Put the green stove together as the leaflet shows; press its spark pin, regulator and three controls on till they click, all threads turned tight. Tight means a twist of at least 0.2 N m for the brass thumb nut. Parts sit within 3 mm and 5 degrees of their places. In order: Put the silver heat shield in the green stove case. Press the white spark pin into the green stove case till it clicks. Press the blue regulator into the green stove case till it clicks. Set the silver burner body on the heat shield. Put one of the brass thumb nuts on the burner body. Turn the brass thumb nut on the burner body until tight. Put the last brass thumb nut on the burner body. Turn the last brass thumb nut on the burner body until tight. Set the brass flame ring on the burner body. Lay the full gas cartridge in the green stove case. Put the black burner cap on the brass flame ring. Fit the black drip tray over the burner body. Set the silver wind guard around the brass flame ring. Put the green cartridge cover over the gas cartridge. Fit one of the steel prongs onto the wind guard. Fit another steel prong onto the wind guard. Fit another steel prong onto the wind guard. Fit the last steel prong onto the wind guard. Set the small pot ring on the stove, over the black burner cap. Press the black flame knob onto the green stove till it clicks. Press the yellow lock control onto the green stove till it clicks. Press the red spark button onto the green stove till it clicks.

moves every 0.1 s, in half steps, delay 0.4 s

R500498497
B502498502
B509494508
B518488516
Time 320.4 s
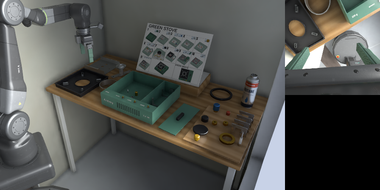C533 R426641559500600500550500414110e375560485

B528483525
B536478532
B543474539
B549470544
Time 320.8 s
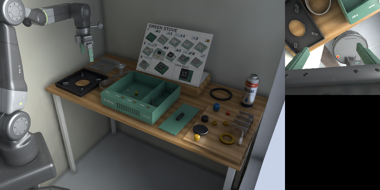C533 R427640561500600500552500415110e379560485

B553467548
B557465551
B559465552
B559465553
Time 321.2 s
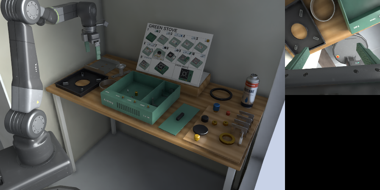C533 R434640568500600500561500421110e395560488

R500500500 B557466552
B554467549
B550470544
B544473540
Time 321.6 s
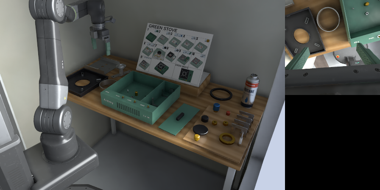C533 R444641581500600500573500431110e417560495

B537477534
B529481527
B521487518
B511493510
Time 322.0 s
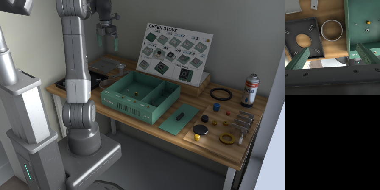C533 R450641593500600500581500442110e435560504

hold
hold
hold
hold
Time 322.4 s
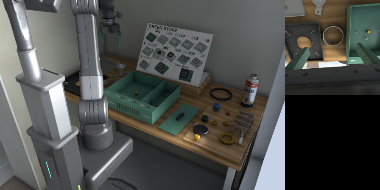C533 R453641598500600500585500447110e443560508

hold
hold
hold
E495501
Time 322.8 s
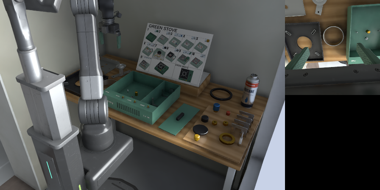C533 R452641598500600500585500447110e442560509

E479502
E462503
E459504
hold
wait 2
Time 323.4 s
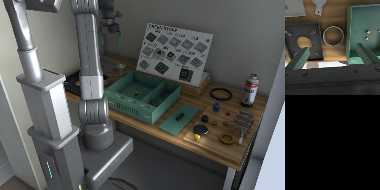C533 R452641598500600500585500447110e442560509

hold
hold
hold
hold
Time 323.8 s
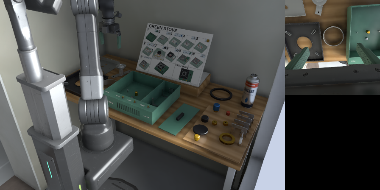C533 R452641598500600500585500447110e442560508

R493502507500490500500
R481508522500478500500
R464530544500458500500
R448554561500438500460
R440570573500428500460
R438574574501426502460
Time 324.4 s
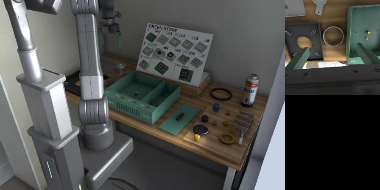C533 R451641599500600500587500451110e442560511

R438576574501426502500
R437576573501424502460
R438578574501424502460
R440576573503426501460
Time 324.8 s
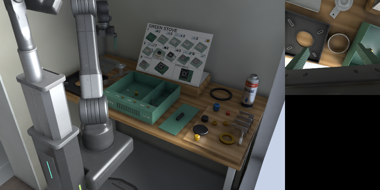C533 R440653613501600499600499494110e436568527

R441574572503428501468
R443570567503432501500
R456554551501446502500
R471534533501464502500
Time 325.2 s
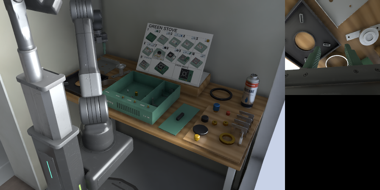C533 R427670629500600499588501548035e429581544

R488512515503484501500
hold
R501496497500500500500
R501498497500500500500
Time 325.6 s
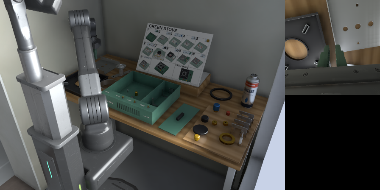C533 R416683642500600499558501581013e423594556

R502500499
R501512497
R501528497
R501544497
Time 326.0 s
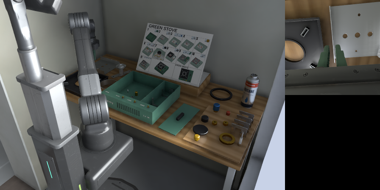C533 R415685643500600500555500584013e422595556

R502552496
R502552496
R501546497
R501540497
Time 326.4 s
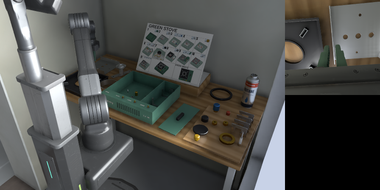C533 R415689643500600500555500584013e422597558

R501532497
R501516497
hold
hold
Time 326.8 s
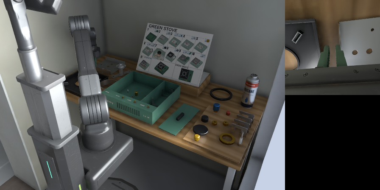C533 R415700643500600500555500584013e421601560

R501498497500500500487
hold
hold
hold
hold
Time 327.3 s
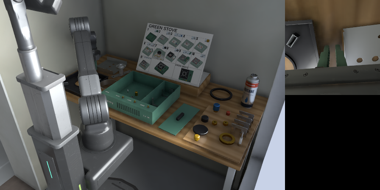C533 R415703643500600500555500584013e421601561

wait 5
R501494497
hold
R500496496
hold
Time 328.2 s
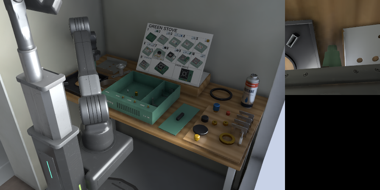C533 R415703643500600500555500584000e421601561

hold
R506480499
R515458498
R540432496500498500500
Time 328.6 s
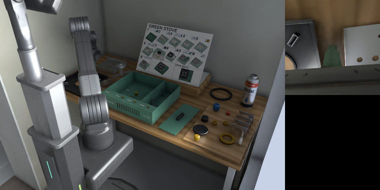C533 R415703643500600500555500584000e421601561

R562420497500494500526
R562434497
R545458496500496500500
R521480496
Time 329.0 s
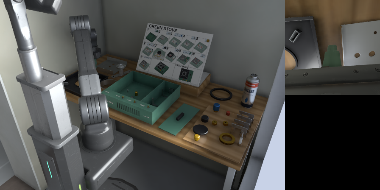C533 R419695643500600500554500584000e424597559

hold
hold
hold
R501498497
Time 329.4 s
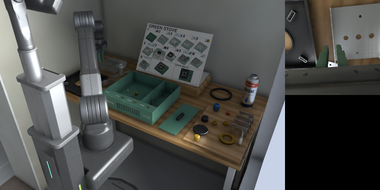C533 R428685642500600500552500586026e429593556

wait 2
R501512497
R501530497
R501546497
R501550497503500501500
R501550497
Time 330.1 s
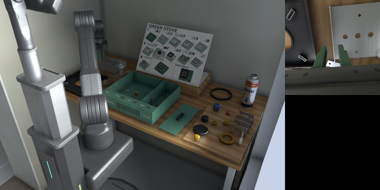C533 R428686642500600500552500586026e429593556

R501548497
R501542497
R501530497
R501516497
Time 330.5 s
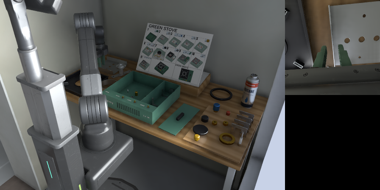C533 R429697642500600501552500586026e429596559

hold
hold
R502496499500500500474
hold
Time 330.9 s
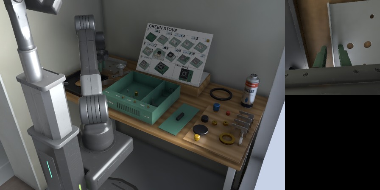C533 R429704642500600500552500586026e428599561

R501498497
hold
hold
hold
R501480497
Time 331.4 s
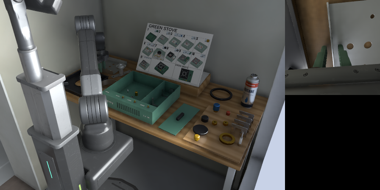C533 R429704642500600500552500586005e428599561

R501458497
R502422499
R501396494
R502384477
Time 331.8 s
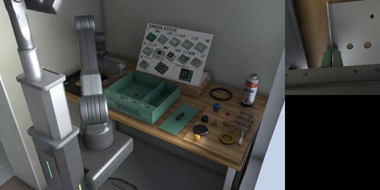C533 R429703642500600500552500586002e428599561

R506392454
R513422419
R517456392500502500500
R519480380
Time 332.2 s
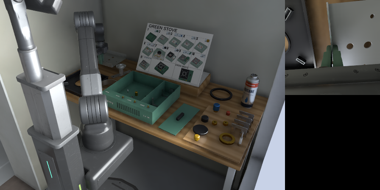C533 R429684640500600500552500586002e430590554

R521490376
R529496378
R540494380500502500500
R555494388
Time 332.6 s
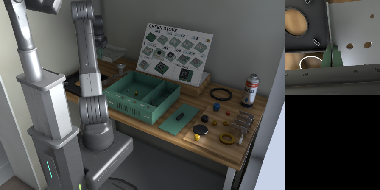C533 R432673620499600500553500585002e433574536

R564494391
R572494396
R575492398501502497500
R578492402
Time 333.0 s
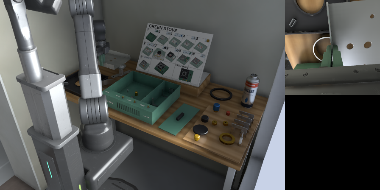C533 R440672595499600501553500585002e438563517

R576494400
R578494402500502500500
R576500403
R571524410
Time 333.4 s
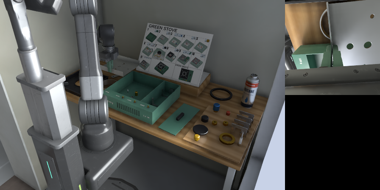C533 R456671574499600501554500584002e444557500

R561552421
R540582451499502498500
R519598478
R507584496
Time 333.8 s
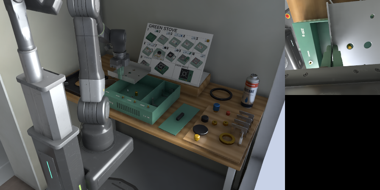C533 R471673553499600501555500584002e447555487

R502554499
R499524498
hold
hold
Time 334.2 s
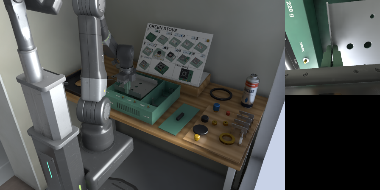C533 R477691546499600500556501583002e450557499

R500496500502500499500
hold
R500500500
R500506500503498501500
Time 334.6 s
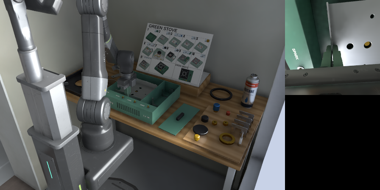C533 R477694546499600500556500583002e451558503

R500510500
R500510500
R499508498
R499508498
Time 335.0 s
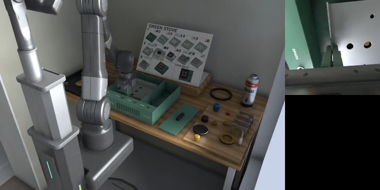C533 R477695546499600501555500583002e451558503

R502510499
R502510499
R500508500
R499508498
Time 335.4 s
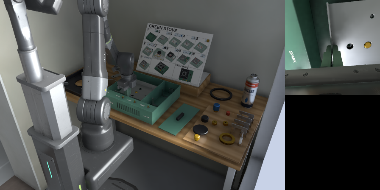C533 R477697546499600501555499584002e452559506

R500510500
R500510500
R500506500
hold
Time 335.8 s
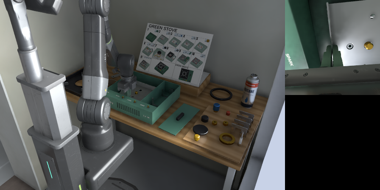C533 R477700546499600501555500584002e452560508

hold
hold
hold
R500500500501500502514
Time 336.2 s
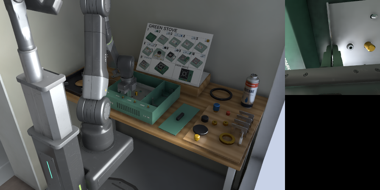C533 R477701546499600501555499584002e453560510

hold
hold
hold
hold
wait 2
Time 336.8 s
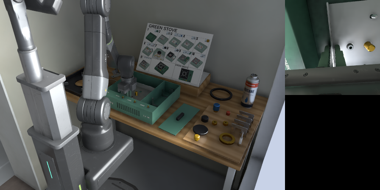C533 R477701547499600501555500584016e453561510

hold
R499502498
hold
R500500500
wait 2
R499480498
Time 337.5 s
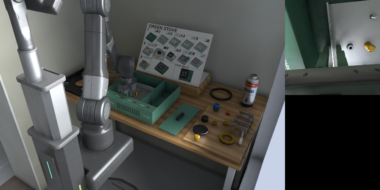C533 R477702546499600502555500584016e453561511

R501458497500502500500
R509426492500506500500
R523406483500516500500
R551416465499536498500
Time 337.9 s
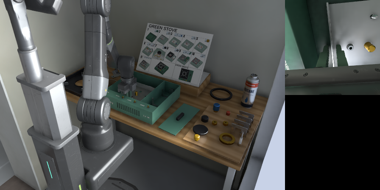C533 R477700547499600502555500584016e453560509

R580444447497554499500
R599472436497566499500
R606490431497572499506
R606498429497574499500
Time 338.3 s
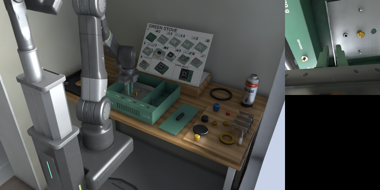C533 R482683543499600502566499575016e450555490

R607500430498574497500
R608500427498574497500
R608500427498574497500
R608500427498574497500
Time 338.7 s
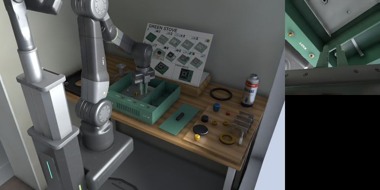C533 R503679529499600501594500534016e453555487

R606500429498574497500
R606500429498574497500
R606500429498574497500
R607500430499574498500
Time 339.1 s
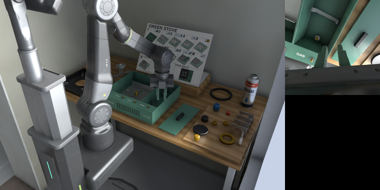C533 R526679514501600500598499481022e463557488

R609502429501572497500
R608502427500572496500
R605500427500574496500
R605498430500574496500
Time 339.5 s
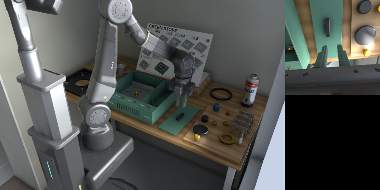C533 R548678499502600499574498433022e477560488

R605498430500574496500
R605500430501572497500
R603500431502572496500
R601498434501570494500
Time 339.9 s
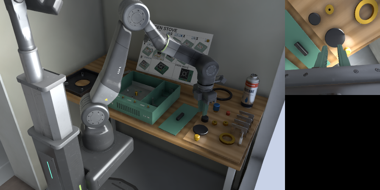C533 R571678484503600498530497405022e494566486

R593496437501566494500
R569498452501550497500
R545498470501532497500
R520498487501516497500
